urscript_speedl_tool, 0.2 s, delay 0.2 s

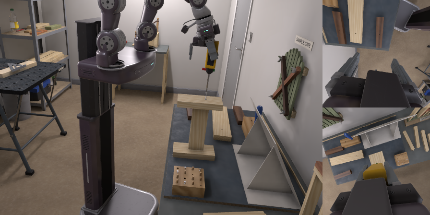R 228 245 1096, 38 92 -8, -22 0 -98, 46. L 246 378 1594, 1 100 1, -98 0 18, 94. Base. Camera 1572, 2 41 91, 100 -6 0

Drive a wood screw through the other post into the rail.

speedl(in_tool([-0.009, 0.004, 0.027, 0.00, 0.00, 0.00]), a=5) # right
rq_move(157) # right
speedl(in_tool([0.000, 0.000, 0.000, 0.00, 0.00, 0.00]), a=5) # left
rq_move(0) # left
set_base([0.000, 0.000, 0.00])
